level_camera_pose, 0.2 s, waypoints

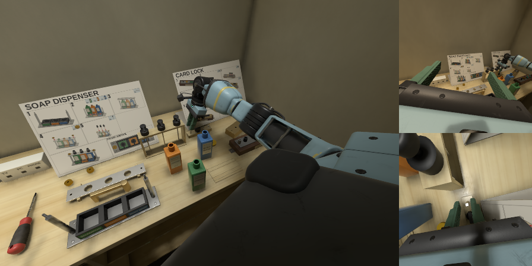R -45 490 594, -30 94 -16, -45 1 89, 24. L -459 139 -3, -4 7 100, 99 14 3, 110. Base. Head -43 42. Camera 560, 0 67 74, 100 0 0
R489623398470594484455501589024 L385535249496507600599514503110 B500500500 E500500

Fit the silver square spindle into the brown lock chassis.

R489625399470594484455501589024
